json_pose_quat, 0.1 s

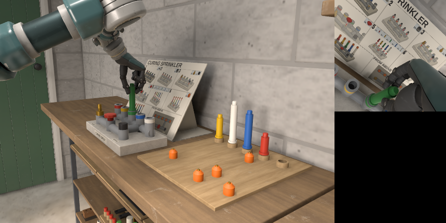R 414 -570 172, 2 1 -100, 34 -94 0, 14, tips 14 32 124, 25 60 125, 6 60 125, -10 43 57, -22 42 51. Base. Camera -563 -398 322, 93 -29 -23, -30 -95 0
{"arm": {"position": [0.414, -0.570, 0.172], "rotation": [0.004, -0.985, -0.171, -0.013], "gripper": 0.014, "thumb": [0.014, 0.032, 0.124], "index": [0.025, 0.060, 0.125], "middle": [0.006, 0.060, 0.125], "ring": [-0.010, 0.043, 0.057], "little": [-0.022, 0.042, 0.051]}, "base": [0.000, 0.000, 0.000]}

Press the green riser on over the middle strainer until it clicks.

{"arm": {"position": [0.413, -0.569, 0.163], "rotation": [0.005, -0.985, -0.171, -0.012], "gripper": 0.001, "thumb": [0.016, 0.051, 0.118], "index": [0.022, 0.050, 0.122], "middle": [0.006, 0.050, 0.121], "ring": [-0.010, 0.043, 0.056], "little": [-0.021, 0.041, 0.051]}}
